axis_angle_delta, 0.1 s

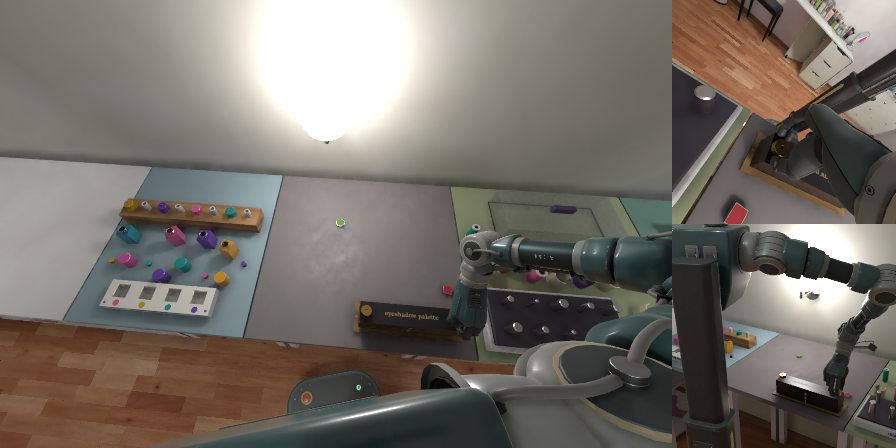R 226 -363 87, -1 -1 -100, -96 28 1, 33, tips 15 23 124, 24 71 125, 6 70 125, -9 40 66, -22 39 60. Base. Camera 120 -18 822, 52 -9 -85, -17 -99 0

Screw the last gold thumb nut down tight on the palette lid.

position: 0.0 0.1 -0.1; rotation: 0.01 0.02 1.00 27.5; gripper: 3.2; thumb: 0.0 0.0 0.0; index: 0.0 0.0 0.0; middle: 0.0 0.0 0.0; ring: 0.0 0.0 0.0; little: 0.0 0.0 0.0
base: 0.0 0.0 0.0
